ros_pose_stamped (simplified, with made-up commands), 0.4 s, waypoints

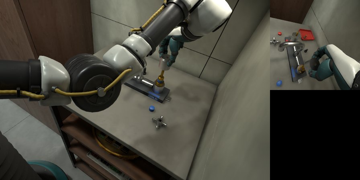R 586 -462 182, 0 1 -100, 77 64 0, 36, tips 15 20 124, 24 72 125, 6 72 125, -10 42 56, -22 42 51. Base. Camera 73 -540 500, 68 23 -70, 43 -90 11
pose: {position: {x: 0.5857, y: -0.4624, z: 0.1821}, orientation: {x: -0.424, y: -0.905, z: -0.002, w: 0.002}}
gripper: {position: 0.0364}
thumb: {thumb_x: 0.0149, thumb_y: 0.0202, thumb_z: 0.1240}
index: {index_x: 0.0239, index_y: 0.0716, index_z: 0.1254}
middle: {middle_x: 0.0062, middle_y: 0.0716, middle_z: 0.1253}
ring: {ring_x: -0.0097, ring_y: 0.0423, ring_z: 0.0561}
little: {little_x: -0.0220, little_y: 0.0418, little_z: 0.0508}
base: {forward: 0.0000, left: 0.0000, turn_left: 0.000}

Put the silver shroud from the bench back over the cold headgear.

pose: {position: {x: 0.5868, y: -0.4634, z: 0.1376}, orientation: {x: -0.430, y: -0.903, z: 0.002, w: 0.000}}
gripper: {position: 0.0215}
thumb: {thumb_x: 0.0168, thumb_y: 0.0368, thumb_z: 0.1206}
index: {index_x: 0.0226, index_y: 0.0622, index_z: 0.1235}
middle: {middle_x: 0.0062, middle_y: 0.0632, middle_z: 0.1230}
ring: {ring_x: -0.0098, ring_y: 0.0424, ring_z: 0.0559}
little: {little_x: -0.0217, little_y: 0.0418, little_z: 0.0508}
base: {forward: 0.0004, left: 0.0000, turn_left: 0.000}
